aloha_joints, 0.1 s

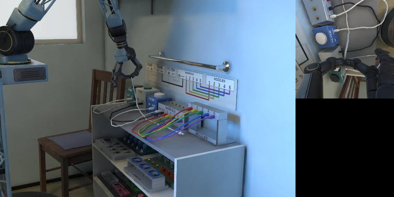R joints 52 38 55 126 111 -31 71, 643 -60 206, 28 -1 -96, -92 30 -26, 0, tips 0 -11 157, 30 97 175, 0 7 159, -30 96 175. Torso joints 538. Camera -270 -1702 491, 52 83 -21, 85 -53 0
[0.902, 0.656, 0.964, 2.200, 1.938, -0.535, 1.244, 0.00, 0.000, -0.011, 0.157, 0.030, 0.097, 0.175, 0.000, 0.007, 0.159, -0.030, 0.096, 0.175, 0.538]

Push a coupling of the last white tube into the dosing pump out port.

[1.040, 0.589, 1.121, 2.258, 1.802, -0.497, 1.512, 0.00, 0.000, 0.007, 0.146, 0.030, 0.095, 0.176, 0.000, -0.021, 0.138, -0.030, 0.094, 0.176, 0.537]
